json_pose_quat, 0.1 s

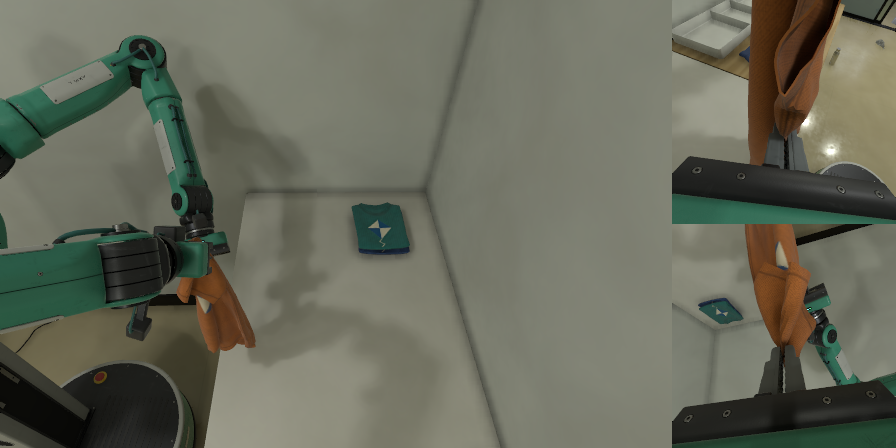R 567 47 506, 0 70 -72, -100 0 0, 4. L 533 125 270, 30 -77 -57, -94 -34 -3, 3. Base. Camera 799 -352 1018, 1 68 -73, 100 3 4
{"right": {"position": [0.567, 0.047, 0.506], "rotation": [0.266, -0.655, 0.656, 0.264], "gripper": 0.004}, "left": {"position": [0.533, 0.125, 0.270], "rotation": [0.256, 0.721, -0.515, 0.387], "gripper": 0.003}, "base": [0.000, 0.000, 0.000]}

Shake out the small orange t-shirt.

{"right": {"position": [0.575, 0.040, 0.505], "rotation": [0.266, -0.660, 0.656, 0.252], "gripper": 0.006}, "left": {"position": [0.543, 0.144, 0.286], "rotation": [0.223, 0.726, -0.544, 0.357], "gripper": 0.000}}
